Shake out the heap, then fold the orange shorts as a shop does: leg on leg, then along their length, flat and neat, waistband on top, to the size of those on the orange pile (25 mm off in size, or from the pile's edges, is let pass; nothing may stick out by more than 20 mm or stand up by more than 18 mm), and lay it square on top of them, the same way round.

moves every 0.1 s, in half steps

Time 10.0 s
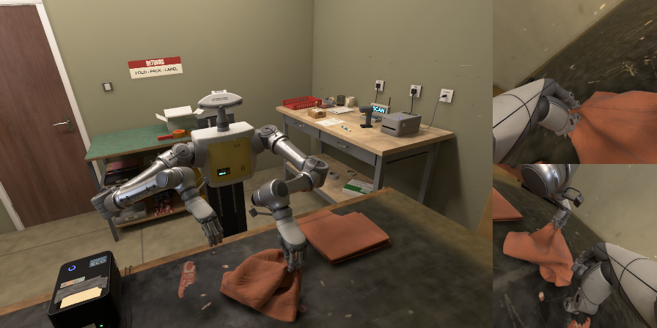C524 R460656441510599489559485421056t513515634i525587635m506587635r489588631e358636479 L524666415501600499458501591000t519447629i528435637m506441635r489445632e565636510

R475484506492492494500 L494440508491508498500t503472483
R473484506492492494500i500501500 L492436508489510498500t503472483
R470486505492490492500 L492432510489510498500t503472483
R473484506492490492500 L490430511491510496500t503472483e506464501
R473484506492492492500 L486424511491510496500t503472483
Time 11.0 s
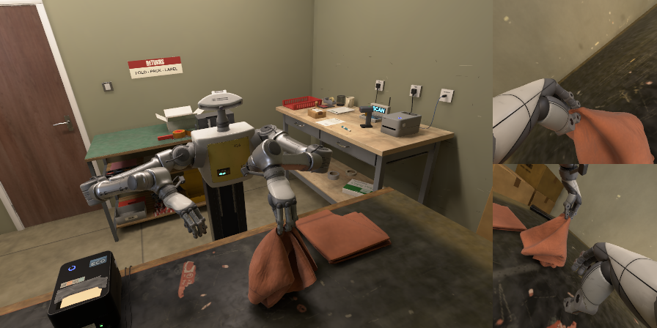C524 R447649442525594478568467434058t513514634i525588635m506588635r489589631e338632498 L518631418504598483474518595000t519447629i528435637m506440635r489445632e568620511

R479488505492494494500 L485422514493508497500t503472483e491456498
R481488505495494495500e481506525 L485424514493508497500t503472483e494458501
R482488504495494495500 L485428514494508499500t503472483
R483492506495494495500t500499500m500501500 L487436513494506499500t503472483
R487490505495496497500e485480522 L488438511494504499500t503472483i493530486r500501500
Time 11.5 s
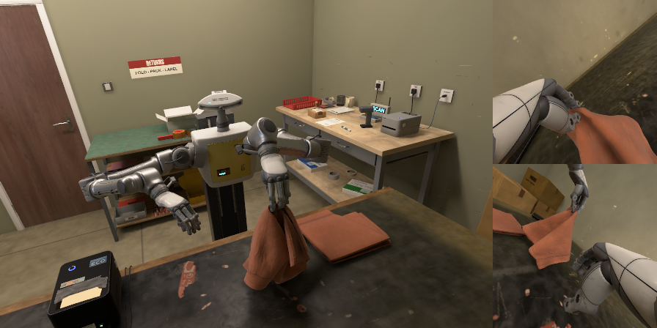C524 R442646443531592474569460440058t513514634i525588635m506588635r489589631e333632505 L514613421504597477480524595000t519447629i528435637m506440635r489445632e566610511

R489492505495496497500 L488444511496504499500t503472483
R493492504e488454519 L492460510t503472483e489482498
Re493466512 L497482507498502500500t503472483e494496499
Lt503472483
Lt503472483
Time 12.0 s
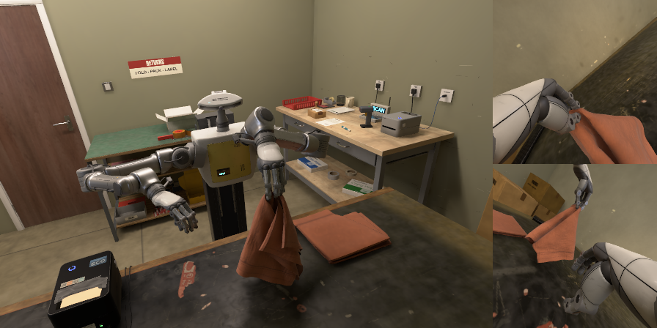C524 R440645443532591473570458442059t512513634i525588635m506589635r489589631e330624510 L512605422504597474482526595000t519447630i527434637m506440635r489445632e565606511

Lt503472483
Lt503472483
Lt503472483
R501498504 Lt503472483m500513493
Lt503472483
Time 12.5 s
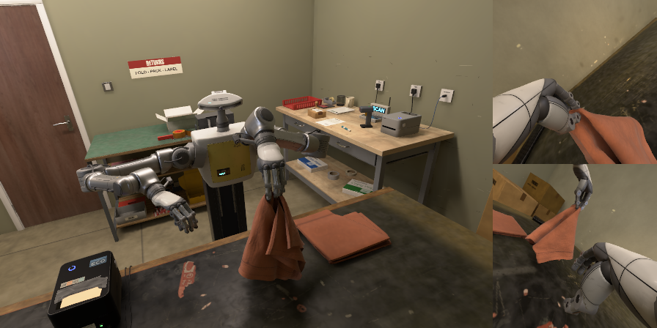C524 R440645443532591473570458442059t512513634i525588635m506589635r489589631e330624510 L512605422504597474482526595000t519447630i527434637m506440635r489445632e565605511

Lt503472483
Lt503472483
Lt503472483
Lt503472483
Lt503472483
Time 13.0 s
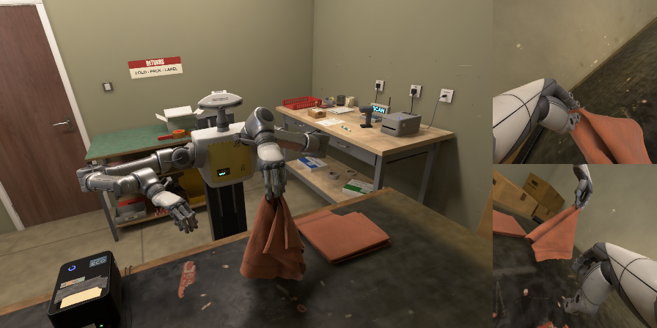C524 R440645443532591473570458442059t512513634i525588635m506589635r489589631e330624510 L512606422504597474482526595000t519446630i527434637m505440635r489445632e565605511

Lt503472483
Lt503472483
Lt503472483
Lt503472483
Lt503472483
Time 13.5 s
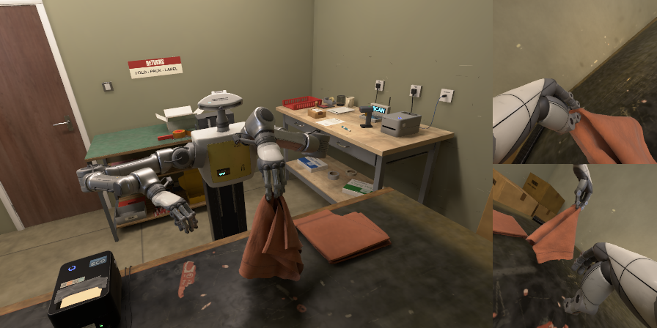C524 R440646443532591473570458442059t512513634i525588635m506589635r489589631e330624510 L512606422504597474482526595000t519446630i527434637m505440635r489445632e565605511

Lt503472483
Lt503472483
Lt503472483
Lt503472483
Lt503472483
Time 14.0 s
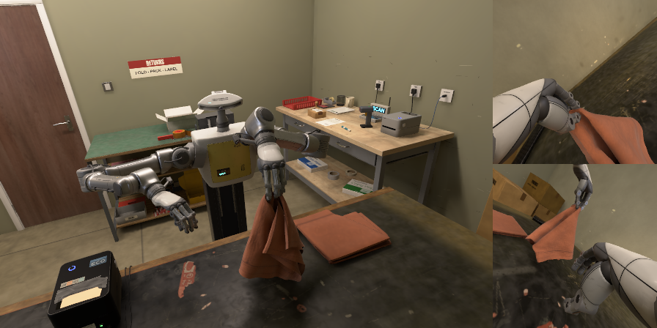C524 R440646443532591473570458442059t512513634i525588635m506589635r489589631e330624510 L512606422504597474482526595000t519446630i527434637m505440635r489445632e565605511

Lt503472483
Lt503472483
Lt503472483
Lt503472483
Lt503472483
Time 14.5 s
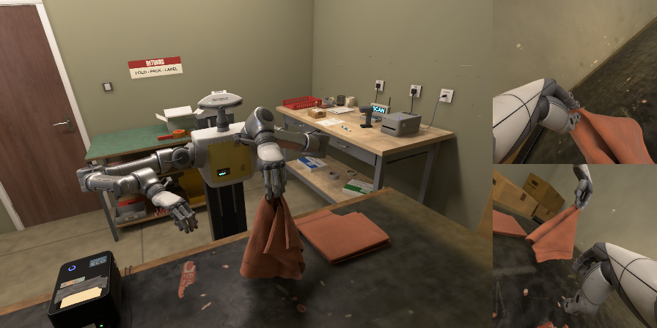C524 R440646443532591473570458442059t512513634i525588635m506589635r489589631e330624510 L512606422504597474482526595000t519446630i527434637m505440635r489445632e565605511

Lt503472483
Lt503472483
Lt503472483
Lt503472483
Lt503472483
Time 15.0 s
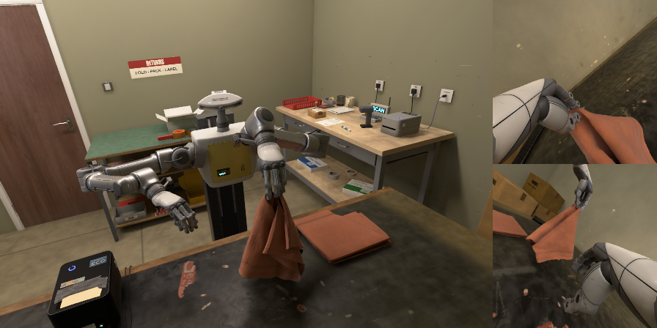C524 R440646443532591473570458442059t512513634i525588635m506589635r489589631e330624510 L512606422504597474482526595000t519446630i527434637m505440635r489445632e565605511

Lt503472483
Lt503472483
Lt503472483
Lt503472483i493531486
Lt503472483
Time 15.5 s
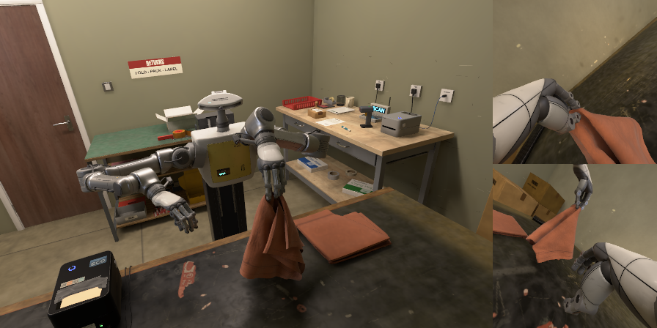C524 R440646443532591473570458442059t512513634i525588635m506589635r489589631e330624510 L512606422504597474482526595000t519446630i528434637m505440635r489445632e565605511

Lt503472483
Lt503472483
Lt503472482
Lt503472482
Lt503472482
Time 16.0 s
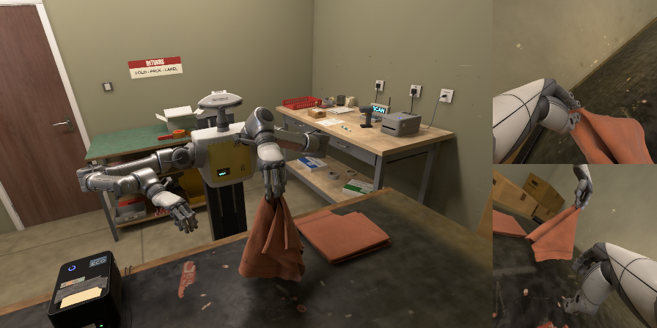C524 R440646443532591473570458442059t512513634i525588635m506589635r489589631e330624510 L512606422504597474482526595000t519446630i528434637m505440635r489445632e565605511

Lt503472483
Lt503472483
Lt503472483
Lt503472482
Lt503472482
Lt503472483
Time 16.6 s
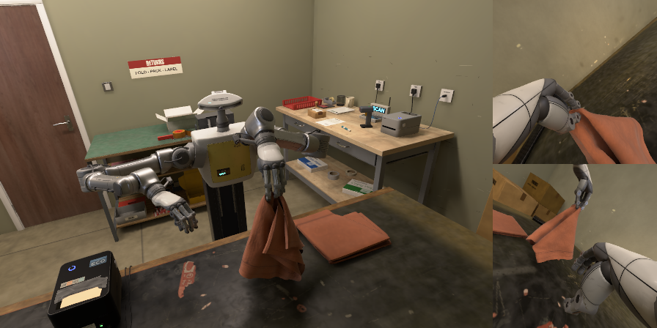C524 R440646443532591473570458442059t512513634i525588635m506589635r489589631e330624510 L512606422504597474482526595000t519446630i528434637m505440635r489445632e565605511

Lt503472483
Lt503472483
Lt503472482
Lt503472482
Lt503472483
Lt503472483
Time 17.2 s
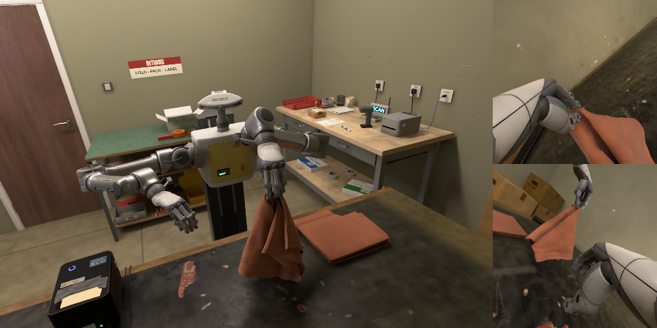C524 R440646443532591473570458442059t512513634i525588635m506589635r489589631e330624510 L512606422504597474482526595000t519446630i528434637m505440635r489445632e565605511

Lt503472483
R504498507501500498500 Lt503472483
R513498513508500490500e501512496 Lt503472483
R528498522520502479500e506512490 Lt503472482
R543498533532504468500e506518488 Lt503472482
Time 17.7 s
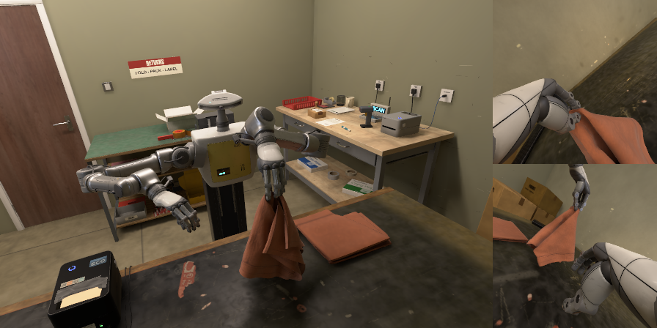C524 R442645444537590477568457440059t512513634i525588635m506589635r489589631e330625509 L512605422504597474482526595000t519446630i528434637m505440635r489445632e565605511

R557494544543504457500e509526484 Lt503472483
R568488554555506446500e509530484 Lt503472483
R573480559568508439500e512530481 Lt503472483
R573472559583510433500e513538478 L501496504t503472483
R570462554596510428500e519540475 Lt503472483
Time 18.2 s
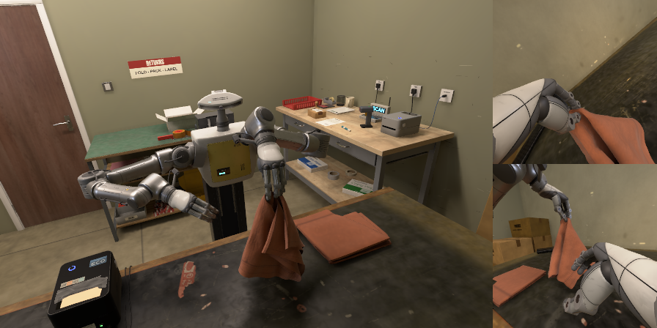C524 R461641459576563517543470415059t512513634i525588635m506589635r489589631e333629505 L512605422504597474482526595000t519446630i528434637m505440635r489445632e565605511

R564460547610512427500e519546475 Lt503472483
R556454530619514427500e524542472 Lt503472482
R547460516627514429500e524546472 Lt503472482
R538472497634514432500 Lt503472483
R531490483639514437500 Lt503472483
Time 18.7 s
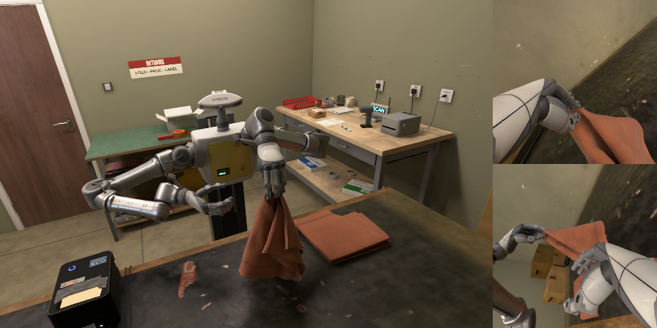C524 R474629466594483530534537414059t512513634i525588635m506589635r489589631e338638499 L512606422504597474482526595000t519446630i528434637m505440635r489445632e565605511

R526514471640514441500 Lt503472483
R521538466638516447500e532538472 Lt503472483
R517558469633518453500e531526472 Lt503472483
R514574474626520460500e531520474 Lt503472482
R514588482619520466500e529522477 Lt503472482
